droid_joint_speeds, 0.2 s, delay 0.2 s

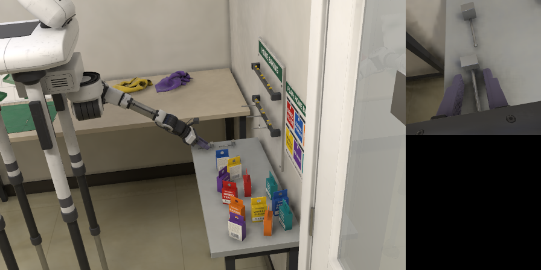R joints -96 80 123 103 -31 -21 129, 702 312 17, 72 4 -69, 6 -100 0, 30. Torso joints 677. Base. Camera 506 -1520 1093, 9 87 -48, 99 -14 -7

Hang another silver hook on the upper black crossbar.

[0.03, 0.04, 0.01, 0.00, -0.04, -0.02, -0.01, 1.00, 0.000, 0.000, 0.000, 0.00]
